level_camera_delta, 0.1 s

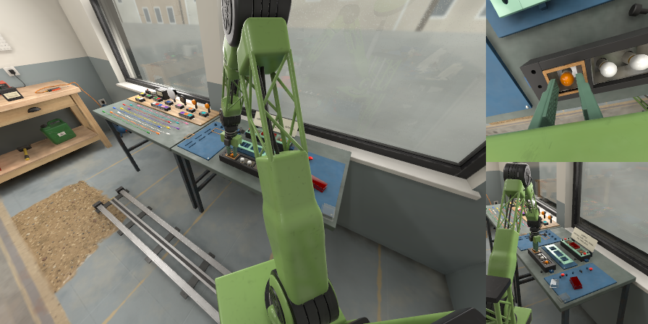R -64 607 736, 0 100 0, 85 0 -53, 32. Base. Head -16 42. Camera 1474, 0 67 74, 100 0 0

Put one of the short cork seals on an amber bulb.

R500498500500500500510 B500500500
